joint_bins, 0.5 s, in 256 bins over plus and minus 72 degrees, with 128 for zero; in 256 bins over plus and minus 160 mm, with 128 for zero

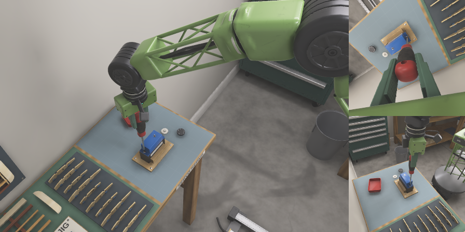R joints -2 38 85 0 58 -146, 927 30 1087, -1 0 -100, 53 85 0, 31. Torso joints 641. Base. Camera 599 541 1886, 24 -57 -79, -93 -37 -1

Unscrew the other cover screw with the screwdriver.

128 128 129 129 127 205 0 128 128 128 128
